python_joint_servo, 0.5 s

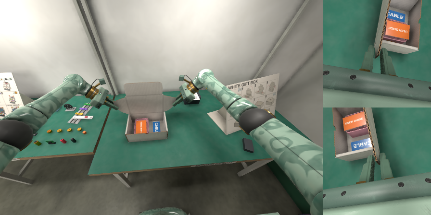R joints 70 20 -49 50 121 -98 -44, 621 -120 157, -1 67 -74, 100 1 0, 14. L joints 75 32 -63 48 137 -97 -53, 617 216 157, 0 -67 -75, -100 -1 0, 15. Torso joints 327. Base. Camera 152 -7 587, 71 -6 -70, -8 -100 0
right.servo_j([1.227, 0.357, -0.860, 0.872, 2.120, -1.709, -0.760])
right.gripper.move(0.014)
left.servo_j([1.315, 0.563, -1.103, 0.834, 2.398, -1.685, -0.922])
left.gripper.move(0.015)
torso.move(0.327)
base.move(0.000, 0.000, 0.000)

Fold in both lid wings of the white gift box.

right.servo_j([1.223, 0.360, -0.858, 0.879, 2.116, -1.704, -0.762])
right.gripper.move(0.007)
left.servo_j([1.316, 0.565, -1.106, 0.841, 2.394, -1.685, -0.916])
left.gripper.move(0.008)
